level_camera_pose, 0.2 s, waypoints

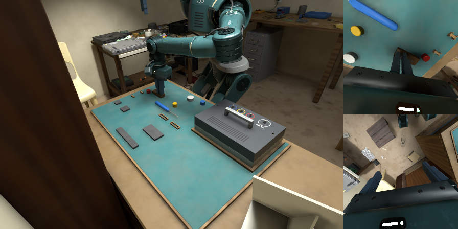R -167 170 1270, 0 100 0, 24 0 -97, 110. L -79 439 798, -1 100 0, -80 -1 60, 6. Base. Camera 477, -4 58 81, 100 6 0
R458543568500600500524500403110 L480610450499600500420499560006 B500500500

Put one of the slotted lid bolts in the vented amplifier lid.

L480610450499600500420499560000
